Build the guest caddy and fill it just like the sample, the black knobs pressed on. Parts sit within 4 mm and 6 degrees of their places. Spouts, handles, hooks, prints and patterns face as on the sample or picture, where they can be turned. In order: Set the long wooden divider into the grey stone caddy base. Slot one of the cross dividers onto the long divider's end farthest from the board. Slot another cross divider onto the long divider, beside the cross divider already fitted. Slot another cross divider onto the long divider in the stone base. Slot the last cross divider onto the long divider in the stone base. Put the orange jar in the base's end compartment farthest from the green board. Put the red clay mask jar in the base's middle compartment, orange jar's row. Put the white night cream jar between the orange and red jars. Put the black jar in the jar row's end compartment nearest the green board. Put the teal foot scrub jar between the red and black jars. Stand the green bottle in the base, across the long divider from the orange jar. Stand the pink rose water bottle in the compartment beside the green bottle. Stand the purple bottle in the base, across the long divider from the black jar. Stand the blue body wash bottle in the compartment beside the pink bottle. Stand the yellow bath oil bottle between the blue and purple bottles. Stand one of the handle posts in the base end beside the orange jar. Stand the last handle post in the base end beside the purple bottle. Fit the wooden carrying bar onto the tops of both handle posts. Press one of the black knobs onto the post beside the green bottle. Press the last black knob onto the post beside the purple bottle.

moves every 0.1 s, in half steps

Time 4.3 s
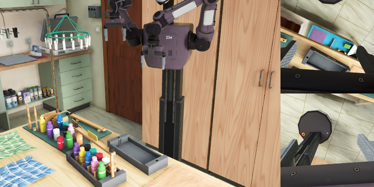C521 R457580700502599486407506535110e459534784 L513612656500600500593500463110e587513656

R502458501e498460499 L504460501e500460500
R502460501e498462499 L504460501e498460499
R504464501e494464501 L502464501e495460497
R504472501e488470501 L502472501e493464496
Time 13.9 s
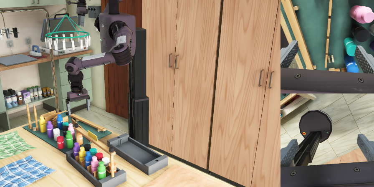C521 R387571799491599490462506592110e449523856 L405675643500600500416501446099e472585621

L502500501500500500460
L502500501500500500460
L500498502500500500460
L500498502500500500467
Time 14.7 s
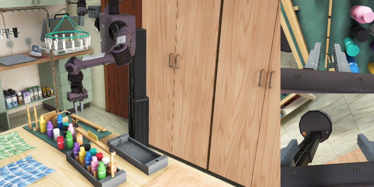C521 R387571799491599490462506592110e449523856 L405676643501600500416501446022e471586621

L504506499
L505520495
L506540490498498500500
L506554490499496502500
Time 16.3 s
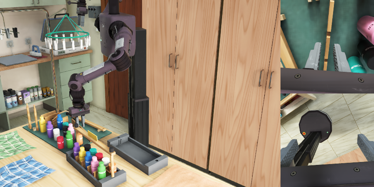C521 R387571799491599490462506592110e449523856 L406699640500600500417500444022e469593624

L500532502
L500520502
L502510501
hold
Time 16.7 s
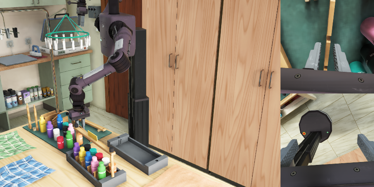C521 R387571799491599490462506592110e449523856 L406703640500600500417500444022e468596625

hold
L502498501500500502478
hold
hold
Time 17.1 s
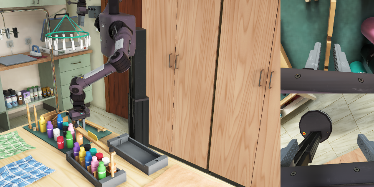C521 R387571799491599490462506592110e449523856 L407703640500600500417500444022e469595624

hold
hold
hold
hold
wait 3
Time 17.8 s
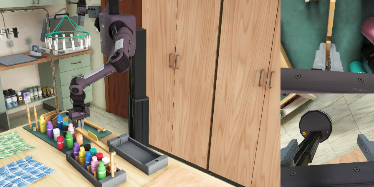C521 R387571799491599490462506592110e449523856 L406703640499600500417500444005e469595624

L500486502
L502470500
L509454494
L520444487
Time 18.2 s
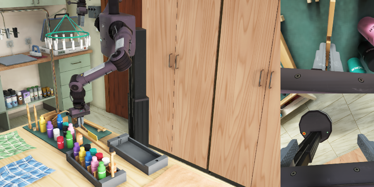C521 R387571799491599490462506592110e449523856 L407697639499600500417500444005e471592623

L544446469
L567458454500498498500
L579474443500496500500
L585486439500496500500
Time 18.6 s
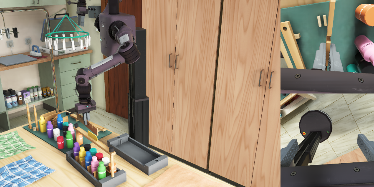C521 R387571799491599490462506592110e449523856 L420688630500600500418500443005e483581622

L586492437500496500500
L584496437
L584496437500496500500
L585496439
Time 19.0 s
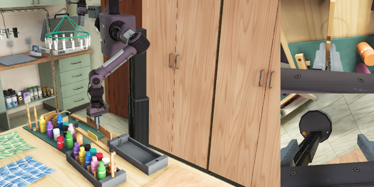C521 R387571798491599490462506592110e449523856 L438687615500600500419500441005e494569624

L584496437500496500500
L584494437500496500500
L585494439
L585494439498496500500e521480512
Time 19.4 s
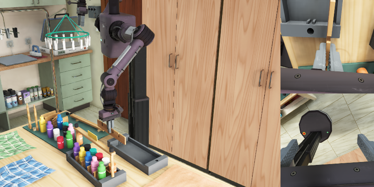C521 R387571798491599490462506592110e449523856 L457687601500600501421500439005e499561626

L584496437e514484509
L584496437500496500500e507490504
L587496441
L581496442498496500500
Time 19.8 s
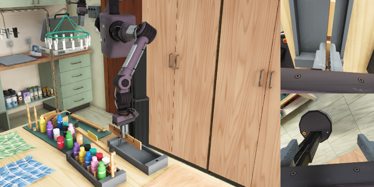C521 R387571798491599490462506592110e449523856 L477686585500600500423500437005e502558627

L570502449
L558506458500498500500
L537510475
L520514489
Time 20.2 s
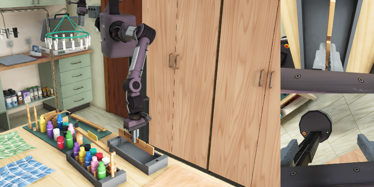C521 R387571798491599490462506592110e449523856 L488688577499600501424500435005e500561626

L507508496498500499500
L502500501
hold
hold
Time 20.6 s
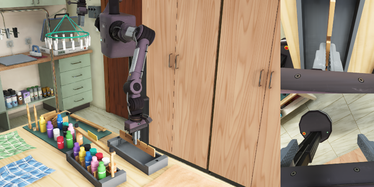C521 R387571798491599490462506592110e449523856 L489689577500600500424500435005e500562626

L499510504
L497522507502498501500
L499528506
L502528501
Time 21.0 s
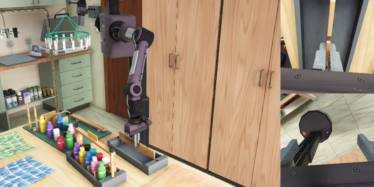C521 R387571798491599490462506592110e449523856 L488693577499600501424500435005e498565625

L499530504
L501528504
L501524504
L501520504
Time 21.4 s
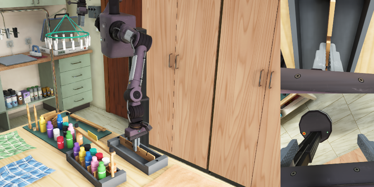C521 R387571798491599490462506592110e449523856 L489700577500600501424500435005e496570624

L499510504
hold
hold
L499502504500500502517
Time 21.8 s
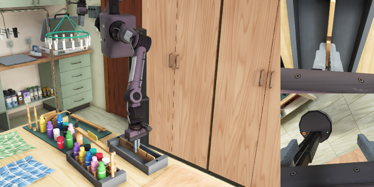C521 R387571799491599490462506592110e449523856 L489701577500600500424500435005e495571624

hold
hold
L499502504502500500500
hold
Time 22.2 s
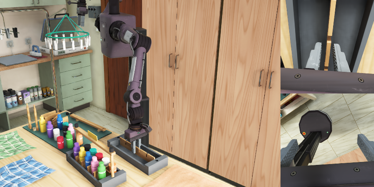C521 R387571798491599490462506592110e449523856 L488702577500600501424500435022e495571624

hold
hold
hold
hold
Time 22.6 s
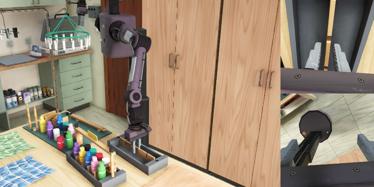C521 R387571799491599490462506592110e449523856 L488702577500600501424500435022e495571624

hold
hold
L502484501
L500470502
L499456504498500500500
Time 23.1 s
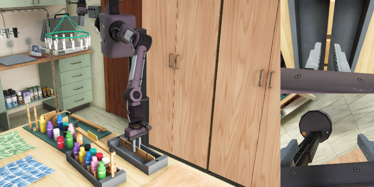C521 R387571798491599490462506592110e449523856 L488699577500600501424500435022e496569624

L494448508496502499500
L475450518487508497500
L456462531476514495500
L445472537472518494500
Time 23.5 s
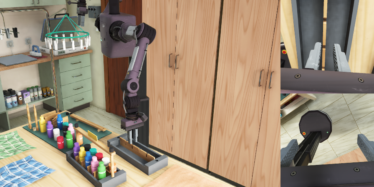C521 R387571799491599490462506592110e449523856 L481688582502599488419494441022e502556628

L441480538470518495500
L437486539468518495500
L438490541468520495500
L434490542469520497500
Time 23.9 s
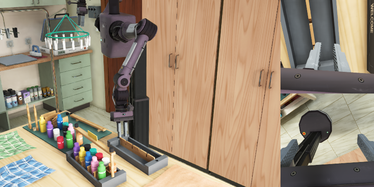C521 R387571798491599490462506592110e449523856 L467685590502593464411485456022e502555628

L432488544469520499500
L431488547469520501500
L427488548470522503500
L421486551472522502500
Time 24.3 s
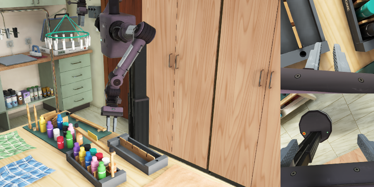C521 R387571798491599490462506592110e449523856 L453683599495584447406478473022e500559627

L416486554472524504500
L413488557475526508500
L415488559479526509500
L414486561484526510500
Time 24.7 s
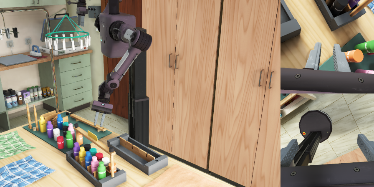C521 R387571799491599490462506592110e449523856 L434681611480573435405470496022e495569624

L410486564486528509500
L410488564490528509500
L410488564494528508500e461566501
L408488564497528507500
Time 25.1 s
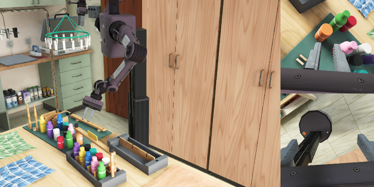C521 R387571799491599490462506592110e449523856 L415679626463567436408465517022e489585624

L406490565501528504500
L411492568506528499500
L413492569507526494500
L417492568508526490500e482536510
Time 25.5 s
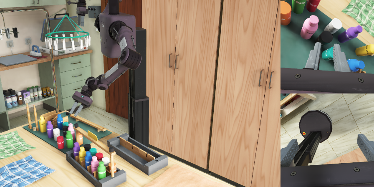C521 R387571799491599490462506592110e449523856 L394677640451569447413465534022e482593625

L421494566509524488500e486548518
L430496561509522486500e480564527
L433494559509520484500
L435496556508518480500
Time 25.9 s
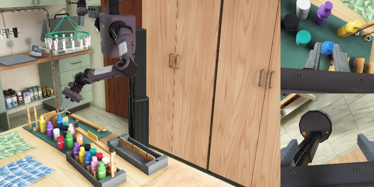C521 R387571799491599490462506592110e449523856 L375676655452579461416473548022e474613635

L433494557505520476500
L430496559504520474500
L430500561506520472500
L432508561503520470500
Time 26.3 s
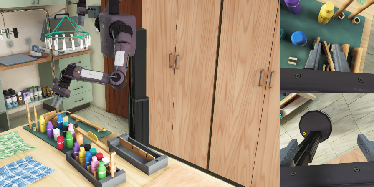C521 R387571799491599490462506592110e449523856 L362676666462587470419485557022e460630654

L436526560502520473500
L443542554503518477500
L463556535502512483500
L482558519500506492500
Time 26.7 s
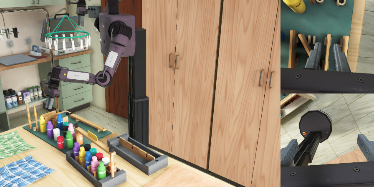C521 R386571799491599490462506592110e449523856 L349685677476594475426499567022e441631666

L495546503500502498500
L501528498500500500500
L504514499
hold
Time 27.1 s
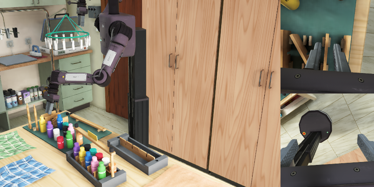C521 R387571799491599490462506592110e449523856 L348692678477594475426500568022e439629663

hold
hold
hold
hold
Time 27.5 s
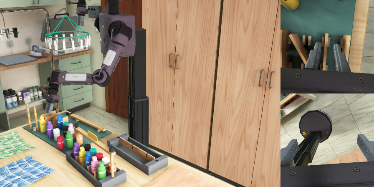C521 R387571799491599490462506592110e449523856 L348692678477594475426500568022e439629663

L505498497
hold
hold
hold
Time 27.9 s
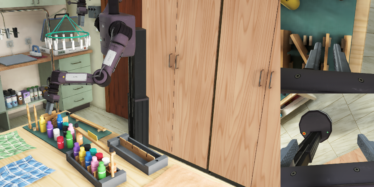C521 R387571799491599490462506592110e449523856 L348692678477594475426500568022e439629663

L502510500
L502522500
L503530497
L503534497
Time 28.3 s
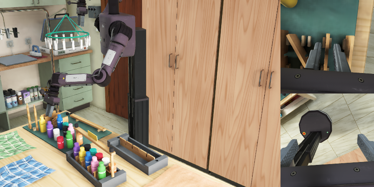C521 R387571799491599490462506592110e449523856 L348698678477594475426500567022e439628662

L504530499
L502518500
L502508500
hold
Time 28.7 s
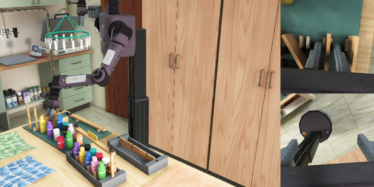C521 R387571799491599490462506592110e449523856 L348702677477594475426500568022e438628661

hold
L502498500500500500478
hold
hold
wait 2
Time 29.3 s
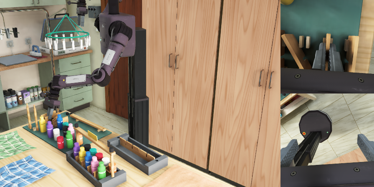C521 R387571799491599490462506592110e449523856 L348702677477594475426500568005e438628661

hold
hold
hold
L502486500
L502470500
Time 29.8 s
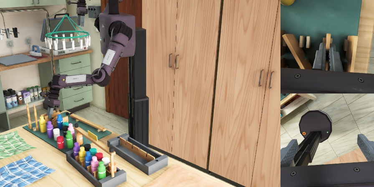C521 R387571799491599490462506592110e449523856 L348700677477594475426500568005e438628661

L504448499
L508432498
L514414491499500504500
L524406480498502511500e533530529
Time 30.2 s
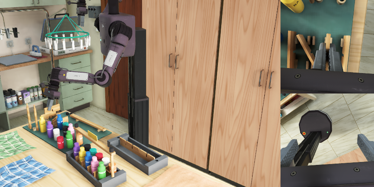C521 R387571799491599490462506592110e449523856 L350683676474593475427498568005e441630664

L540414462496502517500e567530513
L557430446493502522500e590512471
L564456440489502525500e602476411
L562482440487504524500e608440374
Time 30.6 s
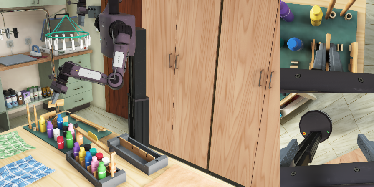C521 R387571799491599490462506592110e449523856 L362671665458586469429490570005e459632657

L559496445488504521500e602410374
L556498450488502521500e585390390
L555500454486502520500e562380406
L557500452486502518500
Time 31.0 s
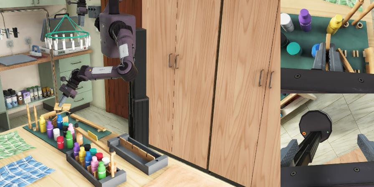C521 R387571799491599490462506592110e449523856 L374671654446575463432487573005e478610633

L558498448485500516500
L558500448483498514500
L565500442480496511500
L575500433478494509500
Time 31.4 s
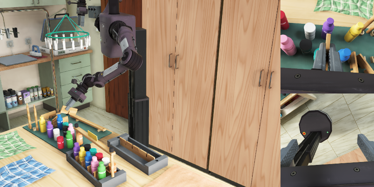C521 R387571799491599490462506592110e449523856 L387671642440565453433491573005e484594625

L582500428475492508500
L586500427472492504500
L588502426473490498500
L588504426476488493500
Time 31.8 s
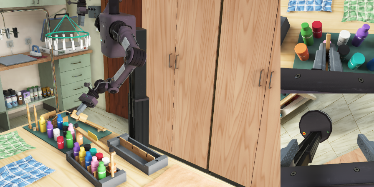C521 R387571799491599490462506592110e449523856 L406672626443554438429504570005e489589625

L586504429481488490500
L588506428484490485500
L591506430488490482500
L591506432492490481500
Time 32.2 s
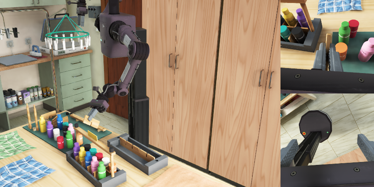C521 R387571799491599490462506592110e448523856 L426673610454552428425520563005e494581625

L591508432497490480500
L589508434503492479500
L588508437507494478500
L588510437512496479500
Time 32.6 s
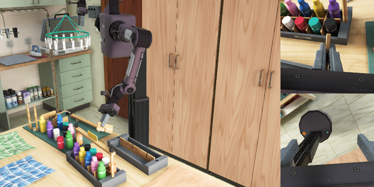C521 R387571798491599490462506592110e449523856 L445675594466560428426530560005e497565625

L590510436516496482500
L590510438521498483500e514440515
L588510438523500484500
L589510440526500488500
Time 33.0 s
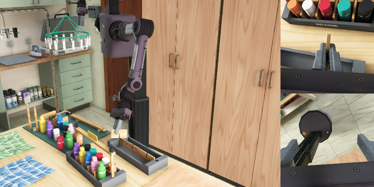C521 R387571799491599490462506592110e449523856 L464678580475574438429529564005e499552627

L589510440530502489500
L587510441531504493500
L583510444532506497500
L582512446534506498500
